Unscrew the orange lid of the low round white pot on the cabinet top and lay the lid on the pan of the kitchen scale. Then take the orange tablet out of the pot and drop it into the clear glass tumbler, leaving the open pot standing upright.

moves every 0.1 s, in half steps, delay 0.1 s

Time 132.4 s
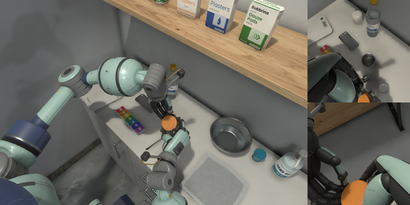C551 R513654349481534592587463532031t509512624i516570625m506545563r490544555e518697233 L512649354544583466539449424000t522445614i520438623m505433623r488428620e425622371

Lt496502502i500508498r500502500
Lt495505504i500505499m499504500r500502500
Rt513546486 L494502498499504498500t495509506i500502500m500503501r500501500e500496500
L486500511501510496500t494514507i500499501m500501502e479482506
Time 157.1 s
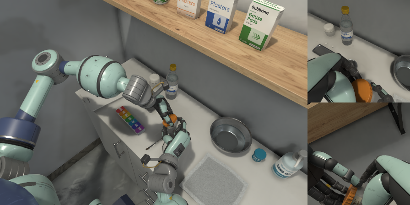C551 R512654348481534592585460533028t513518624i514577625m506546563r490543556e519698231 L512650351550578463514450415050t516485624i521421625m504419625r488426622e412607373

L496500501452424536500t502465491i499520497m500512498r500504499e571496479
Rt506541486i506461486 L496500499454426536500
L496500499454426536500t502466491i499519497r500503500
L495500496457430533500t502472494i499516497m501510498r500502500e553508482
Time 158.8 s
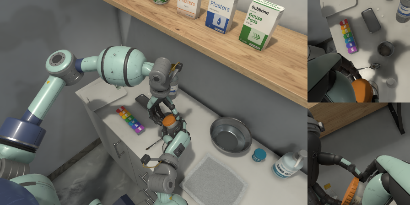C551 R513654348481534592586460532028t515518624i516577625m506546563r490544556e519698231 L511650351550578462555438444058t516489624i521417626m504416626r487423622e419604370

L499494496554586458500t499507500i500494500r500488500
L497496495554586460500t500502500m500498500e442526520
L497498495551582461500
L497496495546574464500
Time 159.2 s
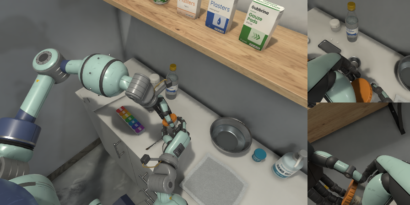C551 R512654348481534592585459532028t515518624i516577625m506546563r490544556e519697231 L512650351549578463491462408072t515497624i521410626m504409626r487410622e405608375

L495498494538560472500e455534512
L497498497527544479500
L499500498514524487500
hold
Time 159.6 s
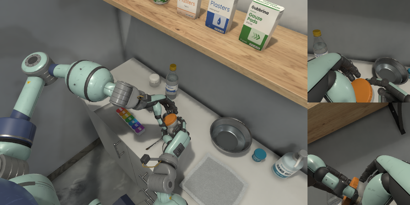C551 R512654348481534592585459532028t515518624i516577625m506546563r490544556e519697231 L511650351549578463450490414072t515497624i521410626m504410626r487410622e396613376

hold
hold
L497498497
Lt500499500m500501500r500501500
Lt500495500i500504500m500505500r500505500
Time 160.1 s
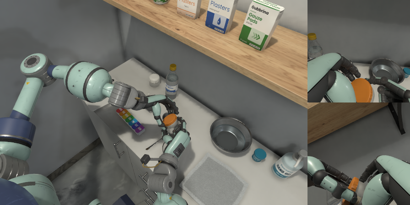C551 R512654348481534592585459532028t515518624i516577625m506546563r490544556e519697231 L511650351550578462449491414071t515496624i521410626m504410626r487410622e396613376

Lt500492500i500507500m500508500r500508500
L499498498t500489500i500510500m500510500r500510500
Lt500490500i500510500r500505500
Lt500492499i499503499m500502499r500504500
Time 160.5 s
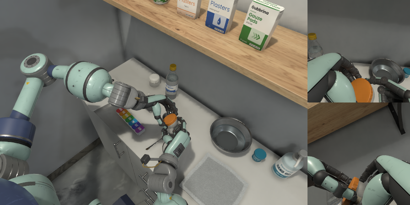C551 R512654348481534592585459532028t515518624i516577625m506546563r490544556e519697231 L511650351550578462449491414054t515487625i521419626m504418626r487420622e396613376

Rt505537488i504464488 Lt501478496i499510498m500506498
Rt504530492i503471492m500500499r500500499 Lt503464490i499518497m500511497
Rt503523495i502478495 Lt503463489i499521496m500513497
Lt504461488i499525495m501518496r500501500
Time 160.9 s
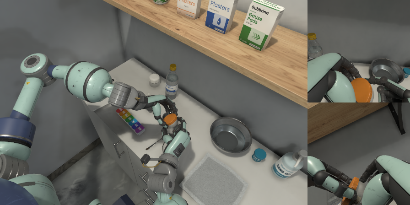C551 R512654348481534592585460532029t516518624i515577625m506546562r490544555e519697231 L511650350550578462449491415050t515484624i521419625m503418625r487421622e396613376

Lr500505500
Rt502528493i503473494m500500501r500500501 Lt503462488
Rt503532491i504470492 Lt503464490i499522496m501516497
Rt504538488i505464489 L498498499497494503500t502470492i499518497m501513497
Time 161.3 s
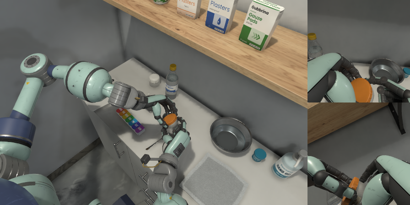C551 R512654348481534592585460533028t516518624i516577625m506546562r490544556e519697231 L511650351550578462449491414050t515485624i521420625m504419625r487425622e396613376

Rt504541486i505461486 L498498499481470515500t502473494i499516498m501512498
L500500500465442527500t502476495i499514498e565472490
L501500498454426534500t501477495i499513498m500511498
L498498499454424536500t501478496m500510498
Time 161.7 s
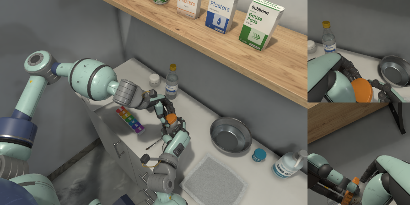C551 R512654348481534592585460533028t516518625i513577625m506546563r490544556e519697231 L512650351550578462484466407051t515485624i521420625m504419626r487426622e405608375

L498498501453424538500t501477496
L496500501454426536500t502472494i499516498m501512498
L496500501454426536500t502468492i499517497m501513497e571496479
L496500499454426536500t502466491i499518497
